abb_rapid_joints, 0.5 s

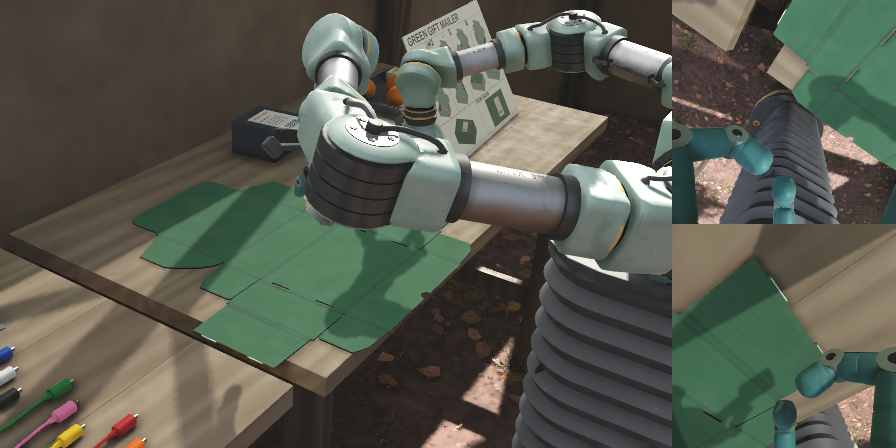R joints 93 30 -109 73 -110 95 -14, 576 -235 817, -9 -4 -99, -90 -43 10, 84, tips 0 -112 126, 17 9 108, -16 10 108. L joints 106 46 -93 105 -118 125 -9, 457 249 991, -9 5 -99, 90 -42 -11, 84, tips 0 112 126, 16 -9 108, -16 -10 109. Torso joints 297. Base. Camera -67 1107 1539, 46 -75 -48, -84 -55 5
T_ROB_R: MoveAbsJ [92.7,30.5,-108.7,72.8,-109.8,95.1,-13.5], vmax, fine, tool0;
T_ROB_R: g_MoveTo 83.8;
T_ROB_R: Set_thumb [0.0,-111.8,126.0];
T_ROB_R: Set_index [16.6,9.5,108.0];
T_ROB_R: Set_middle [-16.0,9.8,108.2];
T_ROB_L: MoveAbsJ [105.7,46.1,-92.6,104.6,-118.3,125.4,-9.4], vmax, fine, tool0;
T_ROB_L: g_MoveTo 83.7;
T_ROB_L: Set_thumb [0.0,111.7,126.1];
T_ROB_L: Set_index [16.3,-9.5,108.1];
T_ROB_L: Set_middle [-16.3,-9.6,108.5];
Set_torso [297.0];
Set_base [0.0,0.0,0.0];

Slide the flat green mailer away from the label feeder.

T_ROB_R: MoveAbsJ [92.6,30.5,-108.7,72.7,-109.8,95.2,-13.6], vmax, fine, tool0;
T_ROB_R: g_MoveTo 84.1;
T_ROB_R: Set_thumb [0.0,-112.1,125.7];
T_ROB_R: Set_index [16.7,9.5,108.0];
T_ROB_R: Set_middle [-16.1,10.0,108.1];
T_ROB_L: MoveAbsJ [100.6,44.6,-94.9,96.3,-120.6,119.7,-13.7], vmax, fine, tool0;
T_ROB_L: g_MoveTo 83.8;
T_ROB_L: Set_thumb [0.0,111.3,126.8];
T_ROB_L: Set_index [16.4,-9.7,108.3];
T_ROB_L: Set_middle [-16.6,-9.4,108.2];
Set_base [0.0,0.1,0.0];
